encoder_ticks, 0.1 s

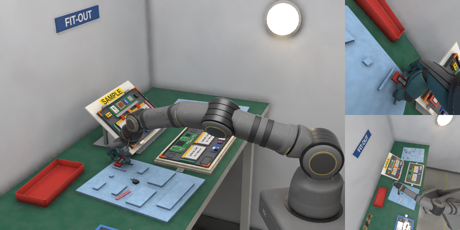R joints 18 67 -40 55 37 31 -12, 556 -405 13, -11 -11 -99, 74 -67 -1, 11, tips 14 22 90, 15 55 91, 6 36 60. Torso joints 493. Base. Camera 559 901 764, -13 -90 -41, -99 15 -3
2255,2816,1598,2677,2472,2402,1912,11,14,22,90,15,55,91,6,36,60,493,0,0,2048

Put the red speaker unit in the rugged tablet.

2252,2798,1596,2688,2468,2409,1907,0,15,27,88,16,51,89,6,36,57,493,0,0,2048
